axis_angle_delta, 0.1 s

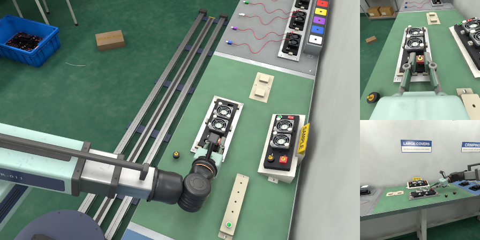R 421 -529 51, 94 0 -34, 0 -100 0, 19. Base. Camera -75 -612 796, 56 23 -79, 37 -93 0

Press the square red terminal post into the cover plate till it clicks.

position: 0.1 0.0 -0.7; rotation: -0.19 0.98 -0.01 0.3; gripper: 0.0
base: 0.0 0.0 0.0
